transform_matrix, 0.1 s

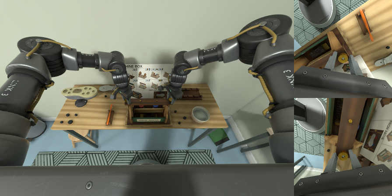R 528 -162 989, 0 0 -100, 91 40 0, 37. L 527 130 988, 0 0 -100, 69 72 0, 37. Base. Camera 124 -1 1554, 60 -1 -80, -1 -100 0
right matrix: -0.404 0.915 0.001 0.528 0.915 0.404 -0.002 -0.162 -0.002 0.000 -1.000 0.989; gripper: 0.037
left matrix: -0.722 0.692 0.001 0.527 0.692 0.722 -0.001 0.130 -0.001 0.000 -1.000 0.988; gripper: 0.037
base: 0.000 0.000 0.000

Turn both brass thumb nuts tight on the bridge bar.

right matrix: -0.520 0.854 0.001 0.529 0.854 0.520 -0.002 -0.162 -0.002 0.000 -1.000 0.990; gripper: 0.000
left matrix: -0.806 0.592 0.000 0.527 0.592 0.806 -0.001 0.130 -0.001 0.000 -1.000 0.988; gripper: 0.000
